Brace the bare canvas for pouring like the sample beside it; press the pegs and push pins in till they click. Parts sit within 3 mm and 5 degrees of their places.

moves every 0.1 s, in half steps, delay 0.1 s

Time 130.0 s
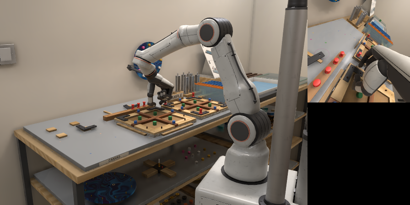C516 R506607611498600500561501579017t524540655i525593657m509563599r486558589l469556580e561510512

R443484458500440500500r500500503l501500502
R440488454500438500500r500500503l500500502
R438490453501436503500l500500502
R438490455501436503500r500499502l500500503
R438492455499436502500
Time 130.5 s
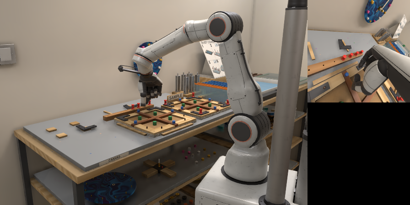C516 R490604600499600500508501600016t524540655i525593657m509561605r486558593l469556583e567506502

R438494455499434502500
R439496456499434502500l501499501
R439496456498436504500
R439498456500438504500
R442498460500440504500
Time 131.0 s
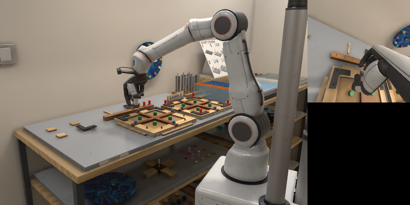C516 R473603588501600499449501586016t524540655i525593657m509561605r486557594l470555585e569505500

R446498461498442504500
R447498462498444504500
R447500462498446504500
R447500462498446504500
R446502461498444504500
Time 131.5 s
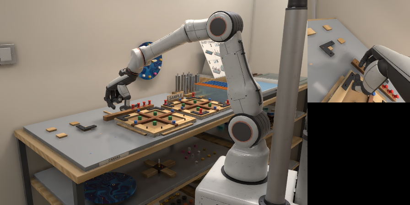C516 R458604577502600500412502548016t524540655i525593657m509561605r486557594l470555585e564507504

R444504460498442504500
R441506457496438503500
R439506456496436503500
R436506454496436503500
R436508454498436504500
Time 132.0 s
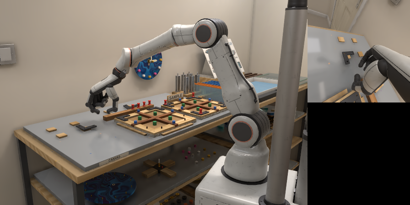C516 R441605566502600501400502492016t524540655i525593657m509561605r486557594l470555585e551514512

R438510455498434504500
R438514455496434503500
R443518458497440501500
R450522461497448501500
R463524472497460501500
